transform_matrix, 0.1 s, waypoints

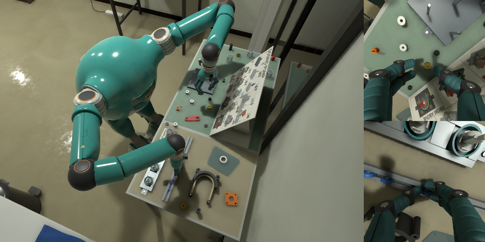R 480 -173 27, 0 0 -100, -61 79 0, 8, tips 0 -14 145, 12 7 146, -12 15 146. L 375 204 112, 0 0 -100, 55 84 0, 30, tips 0 24 145, 12 -23 147, -12 -23 147. Base. Camera 690 -415 965, -30 41 -86, 81 59 0
right matrix: -0.794 -0.608 0.004 0.480 -0.608 0.794 -0.001 -0.173 -0.002 -0.004 -1.000 0.027; gripper: 0.008; thumb: 0.000 -0.014 0.145; index: 0.012 0.007 0.146; middle: -0.012 0.015 0.146
left matrix: -0.836 0.548 0.003 0.375 0.548 0.836 -0.002 0.204 -0.004 0.000 -1.000 0.112; gripper: 0.030; thumb: 0.000 0.024 0.145; index: 0.012 -0.023 0.147; middle: -0.012 -0.023 0.147
base: 0.000 0.000 0.000

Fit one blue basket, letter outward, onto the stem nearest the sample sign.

right matrix: -0.800 -0.601 0.002 0.480 -0.601 0.800 -0.003 -0.172 0.000 -0.004 -1.000 0.027; gripper: 0.000; thumb: 0.000 -0.011 0.145; middle: -0.012 0.012 0.146
left matrix: -0.836 0.548 0.003 0.375 0.548 0.836 -0.002 0.205 -0.004 0.000 -1.000 0.111; thumb: 0.000 0.024 0.146
